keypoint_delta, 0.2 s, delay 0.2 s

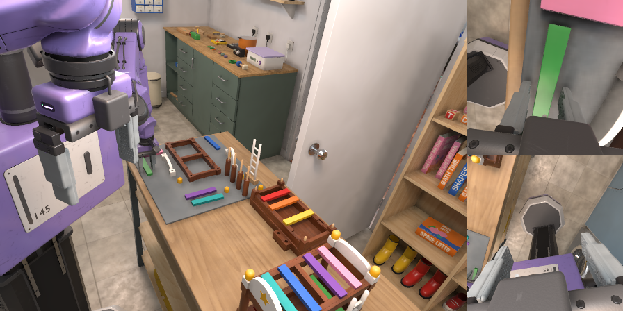R -151 249 325, 0 100 0, -43 0 -90, 94. L -290 770 1053, 0 100 0, 86 0 51, 40. Base. Camera 793, 5 54 84, 100 -10 0

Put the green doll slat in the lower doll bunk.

R500500499 L500500499476500487524500515 B500500500
